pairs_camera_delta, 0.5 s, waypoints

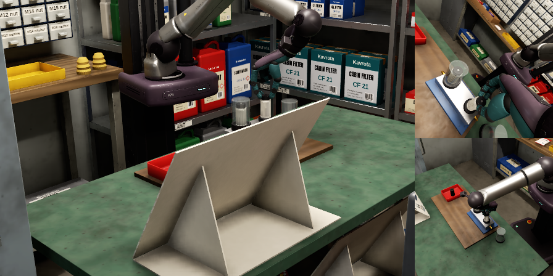R 168 -127 1787, 2 94 33, -91 -12 41, 18, tips 14 29 124, 24 62 125, 6 63 124, -10 43 56, -22 42 51. Base. Camera 629, -3 -94 -34

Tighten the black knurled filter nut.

position x=+1 y=+0 z=+1 rotation rx=+0.4 ry=+2.8 rz=+0.1 grip=-14 thumb thumb_x=+0 thumb_y=+2 thumb_z=+0 index index_x=+0 index_y=-1 index_z=+0 middle middle_x=+0 middle_y=-1 middle_z=+0 ring ring_x=+0 ring_y=+0 ring_z=+0 little little_x=+1 little_y=-1 little_z=+1 | base forward=+0 left=+0 turn_left=+0.0
